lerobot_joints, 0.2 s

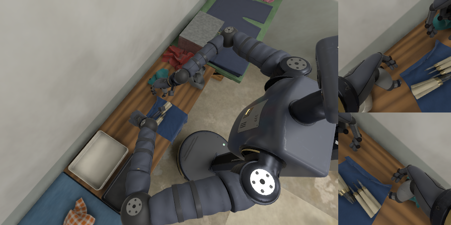R joints 75 30 -99 101 37 -58 80, 551 -33 64, -2 12 -99, 98 19 0, 36, tips 15 21 124, 24 72 126, 6 72 126, -10 40 66, -22 39 59. L joints 85 47 -113 108 38 -45 80, 543 157 64, -1 -11 -99, -99 17 0, 38, tips 15 -20 124, 24 -73 126, 6 -74 126, -10 -40 66, -21 -39 59. Torso joints 716. Base. Camera 311 347 876, 14 -35 -92, -85 -52 7
{"right_j1.pos": 74.6, "right_j2.pos": 30.2, "right_j3.pos": -99.3, "right_j4.pos": 101.1, "right_j5.pos": 37.3, "right_j6.pos": -57.6, "right_j7.pos": 80.0, "right_grip.pos": 37, "right_thumb_x.pos": 15.0, "right_thumb_y.pos": 21.3, "right_thumb_z.pos": 124.4, "right_index_x.pos": 24.0, "right_index_y.pos": 72.0, "right_index_z.pos": 125.7, "right_middle_x.pos": 6.3, "right_middle_y.pos": 72.5, "right_middle_z.pos": 125.7, "right_ring_x.pos": -9.9, "right_ring_y.pos": 39.9, "right_ring_z.pos": 65.8, "right_little_x.pos": -21.5, "right_little_y.pos": 39.2, "right_little_z.pos": 59.5, "left_j1.pos": 85.0, "left_j2.pos": 47.2, "left_j3.pos": -113.2, "left_j4.pos": 108.2, "left_j5.pos": 38.5, "left_j6.pos": -45.0, "left_j7.pos": 80.0, "left_grip.pos": 40, "left_thumb_x.pos": 14.8, "left_thumb_y.pos": -20.1, "left_thumb_z.pos": 124.2, "left_index_x.pos": 23.6, "left_index_y.pos": -73.2, "left_index_z.pos": 125.7, "left_middle_x.pos": 6.3, "left_middle_y.pos": -73.6, "left_middle_z.pos": 125.5, "left_ring_x.pos": -9.7, "left_ring_y.pos": -40.4, "left_ring_z.pos": 65.9, "left_little_x.pos": -20.9, "left_little_y.pos": -39.2, "left_little_z.pos": 59.5, "t1.pos": 715.9, "forward.pos": 0.0, "left.pos": 0.0, "turn_left.pos": 0.0}

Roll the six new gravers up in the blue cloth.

{"right_j1.pos": 73.6, "right_j2.pos": 28.8, "right_j3.pos": -99.8, "right_j4.pos": 97.4, "right_j5.pos": 37.7, "right_j6.pos": -53.3, "right_j7.pos": 77.5, "right_grip.pos": 38, "right_thumb_x.pos": 15.1, "right_thumb_y.pos": 21.1, "right_thumb_z.pos": 124.4, "right_index_x.pos": 24.0, "right_index_y.pos": 72.0, "right_index_z.pos": 125.7, "right_middle_x.pos": 6.3, "right_middle_y.pos": 72.5, "right_middle_z.pos": 125.7, "right_ring_x.pos": -9.9, "right_ring_y.pos": 40.0, "right_ring_z.pos": 66.0, "right_little_x.pos": -20.7, "right_little_y.pos": 39.3, "right_little_z.pos": 58.6, "left_j1.pos": 83.9, "left_j2.pos": 44.7, "left_j3.pos": -114.3, "left_j4.pos": 106.3, "left_j5.pos": 36.5, "left_j6.pos": -44.0, "left_j7.pos": 82.0, "left_grip.pos": 41, "left_thumb_x.pos": 14.9, "left_thumb_y.pos": -20.2, "left_thumb_z.pos": 124.2, "left_index_x.pos": 23.6, "left_index_y.pos": -73.3, "left_index_z.pos": 125.7, "left_middle_x.pos": 6.3, "left_middle_y.pos": -74.2, "left_middle_z.pos": 125.5, "left_ring_x.pos": -9.8, "left_ring_y.pos": -40.4, "left_ring_z.pos": 65.9, "left_little_x.pos": -21.5, "left_little_y.pos": -39.2, "left_little_z.pos": 58.9, "t1.pos": 715.1, "forward.pos": 0.0, "left.pos": 0.0, "turn_left.pos": 0.0}
